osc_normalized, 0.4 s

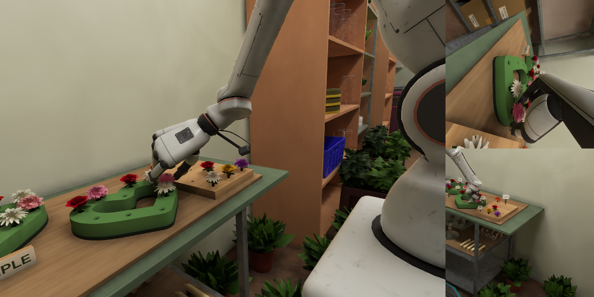R 660 12 75, 65 -10 -75, 16 99 1, 29, tips 19 32 176, 21 102 178, 9 63 91, -14 60 81, -32 59 73. Base. Camera 92 404 318, 64 -73 -24, -76 -65 -6

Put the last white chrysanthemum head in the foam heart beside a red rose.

[-0.002, 0.002, 0.055, 0.000, 0.000, 0.000, 0.48, 0.004, -0.006, 0.000, 0.000, 0.006, 0.000, 0.000, -0.005, 0.063, 0.001, -0.006, 0.039, 0.004, -0.017, 0.040, 0.000, 0.000, 0.000]
